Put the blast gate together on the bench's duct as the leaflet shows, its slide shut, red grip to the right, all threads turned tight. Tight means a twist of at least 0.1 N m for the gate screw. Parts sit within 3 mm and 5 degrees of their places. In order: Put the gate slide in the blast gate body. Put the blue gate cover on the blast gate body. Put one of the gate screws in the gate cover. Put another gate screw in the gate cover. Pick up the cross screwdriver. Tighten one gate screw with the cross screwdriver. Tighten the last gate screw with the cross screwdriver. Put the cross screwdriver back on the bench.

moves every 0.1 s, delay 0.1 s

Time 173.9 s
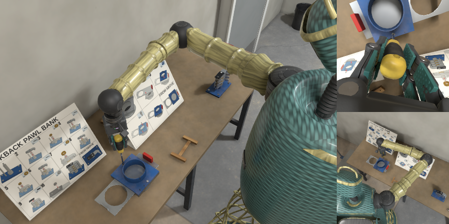C547 R447735428500600499404500472031e512677530

R500503500500508500500
hold
hold
R500502500500498500500
R500499500500495500500e499502498
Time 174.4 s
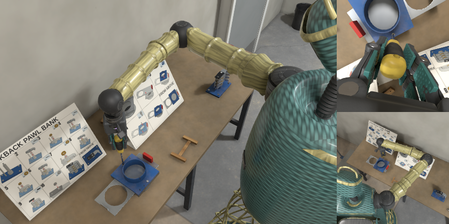C547 R448735428500600499401500483031e512676531

R499491501500494500500e500498500
R497484502500493500500e500493501
R491488507498489499500e502496502
R485497511497483498500e503502502
R482503513496481498500
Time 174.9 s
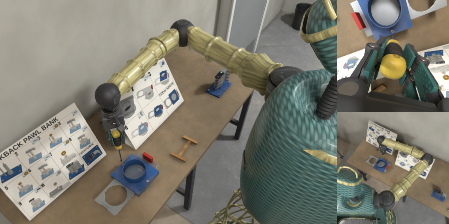C547 R445731431501600497406500466031e512675531

R481503511496482499500
R481502508497482499500
R480501505497482498500e492503493
R479501501497482498500e489505490
R479502499498482498500e487503488
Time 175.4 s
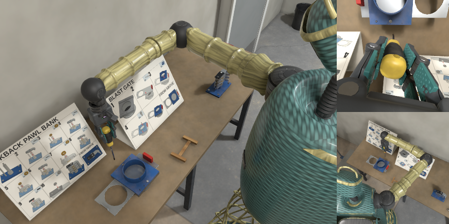C547 R434732435507599491424500436031e511676530

R479502498498482498500e485500486
R479502496498482497500e484503484
R478501493498482497500
R478501492498482497500
R479501491499483497500
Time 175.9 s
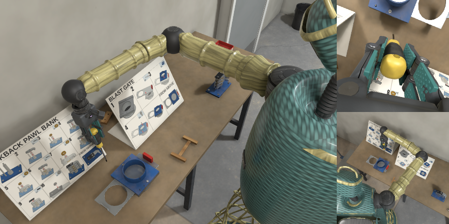C547 R422733434516598491451500413031e503678521

R479501489499483497500e480502476
R479501488499482497500e480504474
R479501487499482497500
R480501486499482497500
R481502485500482497500e480491470
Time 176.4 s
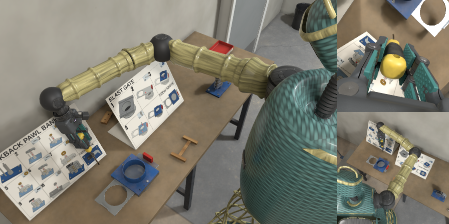C547 R410734428525597495483499402031e491678507

R481502484500482497500e478484467
R482502483500482497500e479480466
R483503482501482497500e482482465
R484503481501482497500e482487463
R486505479501482497500e482486461
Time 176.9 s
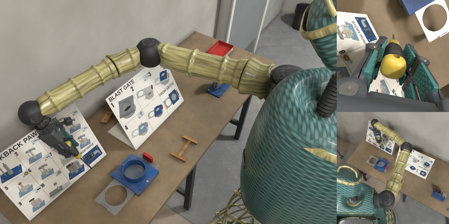C547 R400736418532595505518499402031e479670489

R488506478501482497500e485490462
R489504477502483498500e486491463
R494510476502482497500
R497510476502482497500
R498511476502482497500
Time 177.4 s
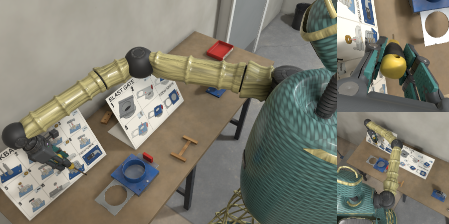C547 R394740406534592519550499413031e471666467

R501511476503482497500e493496468
R503511475503482498500
R504511475502483498500
R505513478502484498500
R504520486502489499500
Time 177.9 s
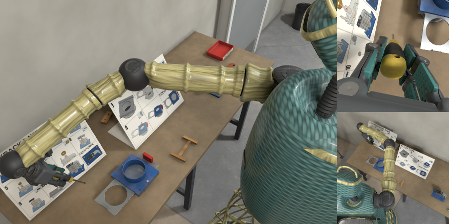C547 R395747393530589534576499435031e468666450

R501525491501495500500e499504485
R496525490497498502500
R491522486494499504500
R488521483493500505500
R487524481491500507500
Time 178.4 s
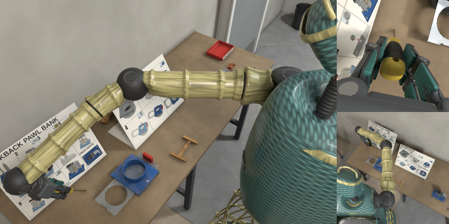C547 R393759386525591533581499441031e467670442

R486526480489500508500
R487526482489500508500e501518503
R489528484489500508500e501520505
R491529486489500508500e501519508
R492531488489500508500e503519512
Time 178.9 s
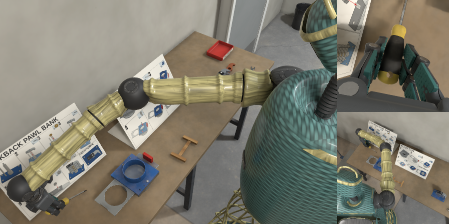C547 R386774376513598516581499442031e467679439

R493531490490501508500e504519513
R495529493490501508500e503518515
R497524496491500507500e504515518
R499514498
R500505499497500502500
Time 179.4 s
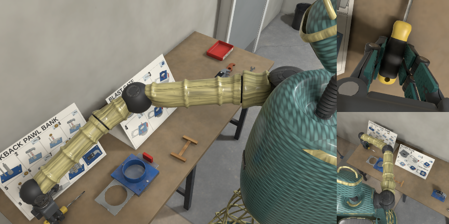C547 R383788372501600501581500442031e469688444

hold
hold
R500501500498500501523
hold
hold
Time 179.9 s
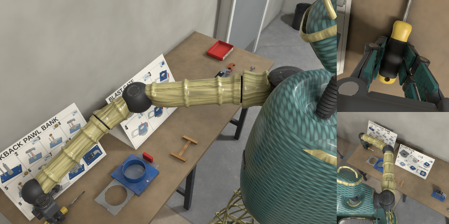C547 R383789372501600500581499442039e469689445

hold
R500493500
R500482500
R500469500500500500526
R500458500e498477510
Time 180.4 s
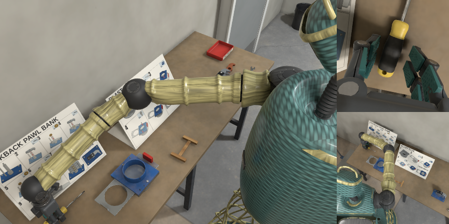C547 R383784372500600499581499442054e469687447

R500453499e499476511
R500453500e499472509
R500458500e500476508
R500467500e500482505
R500481500e500490502
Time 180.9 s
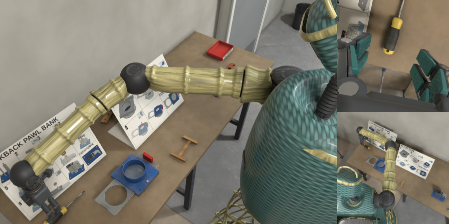C547 R383759372500600499581500442080e468673453

R500492500
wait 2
R500500500
hold
R499500501
hold
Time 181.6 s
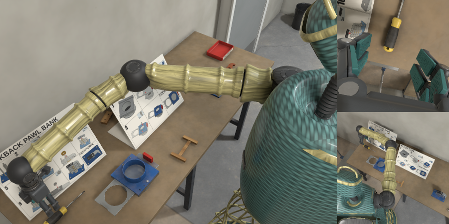C547 R383756372500600499581499442080e468670453

hold
hold
hold
hold
hold
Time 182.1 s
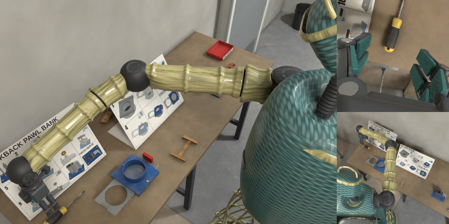C547 R383756372500600499581499442080e468670453

hold
hold
hold
